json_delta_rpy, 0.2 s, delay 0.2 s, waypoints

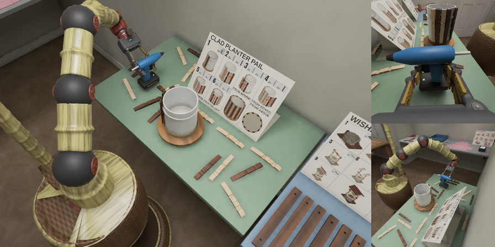R 544 273 110, -9 -87 -49, -100 9 3, 54. Base. Camera 23 -472 1001, 40 38 -83, 69 -72 0

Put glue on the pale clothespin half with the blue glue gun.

{"arm": {"position": {"x": 43.3, "y": 22.8, "z": -23.5}, "rotation": {"roll": 0.0, "pitch": -2.0, "yaw": 10.5}}, "base": {"forward": 0.1, "left": -0.3, "turn_left": 0.0}}
